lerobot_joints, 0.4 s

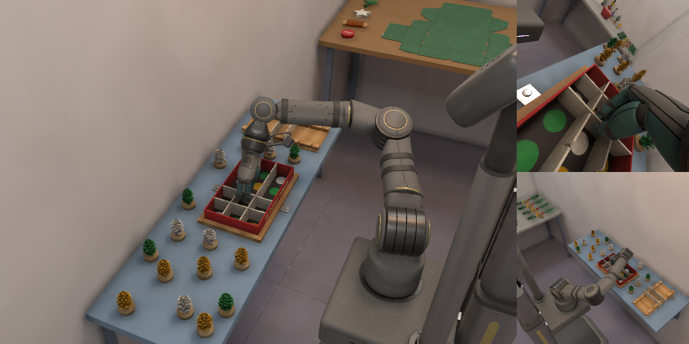R joints -105 -68 -85 96 -32 77 -72, 446 -24 34, 3 3 -100, 0 100 3, 0, tips 13 33 105, 18 45 105, 3 45 105. Torso joints 420. Base. Camera 13 876 966, 31 -69 -65, -91 -41 0
{"j1.pos": -105.0, "j2.pos": -68.1, "j3.pos": -84.8, "j4.pos": 95.8, "j5.pos": -31.9, "j6.pos": 77.2, "j7.pos": -71.7, "grip.pos": 0, "thumb_x.pos": 12.5, "thumb_y.pos": 33.4, "thumb_z.pos": 104.5, "index_x.pos": 17.9, "index_y.pos": 45.5, "index_z.pos": 105.3, "middle_x.pos": 3.0, "middle_y.pos": 45.5, "middle_z.pos": 105.2, "t1.pos": 420.3, "forward.pos": 0.0, "left.pos": 0.0, "turn_left.pos": 0.0}

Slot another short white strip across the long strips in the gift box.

{"j1.pos": -105.0, "j2.pos": -68.2, "j3.pos": -84.9, "j4.pos": 95.9, "j5.pos": -31.9, "j6.pos": 77.1, "j7.pos": -71.8, "grip.pos": 14, "thumb_x.pos": 12.4, "thumb_y.pos": 25.4, "thumb_z.pos": 104.5, "index_x.pos": 17.9, "index_y.pos": 52.9, "index_z.pos": 105.1, "middle_x.pos": 3.0, "middle_y.pos": 53.0, "middle_z.pos": 105.1, "t1.pos": 420.3, "forward.pos": 0.1, "left.pos": 0.0, "turn_left.pos": 0.0}
